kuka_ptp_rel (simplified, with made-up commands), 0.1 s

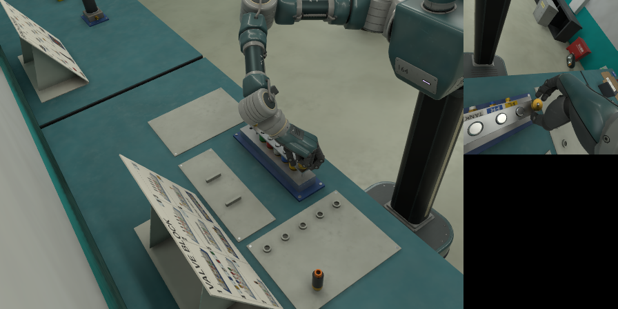R joints 102 32 -113 93 -41 68 89, 455 -20 895, 0 1 -100, -70 71 1, 33, tips 15 23 124, 24 71 126, 6 71 125, -10 42 60, -22 40 54. Torso joints 629. Base. Camera 957 577 1733, -31 -63 -71, -84 54 -11

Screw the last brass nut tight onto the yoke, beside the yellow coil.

PTP_REL {A1 -0.71, A2 -3.22, A3 0.77, A4 -2.65, A5 -1.74, A6 6.69, A7 -8.53}
SET_little({little_x 0.1, little_y 0.5, little_z 1.3})
